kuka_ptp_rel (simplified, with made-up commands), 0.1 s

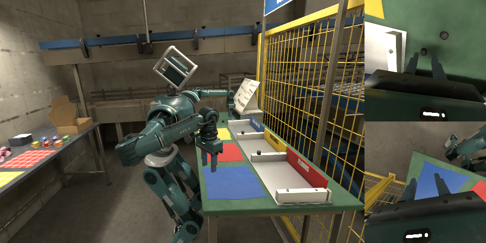R joints 93 91 -74 128 102 -105 -9, 299 -373 156, -1 0 -100, -75 66 1, 46. L joints 69 96 -72 79 93 -87 -1, 318 646 64, -1 0 -100, -28 96 1, 34. Torso joints 358. Base. Camera 419 -1027 559, -30 90 -30, 95 30 -7

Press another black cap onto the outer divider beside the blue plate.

L: PTP_REL {A1 -0.03, A2 -0.02, A3 -0.08, A4 -0.02, A5 0.02, A6 0.11, A7 -0.01}
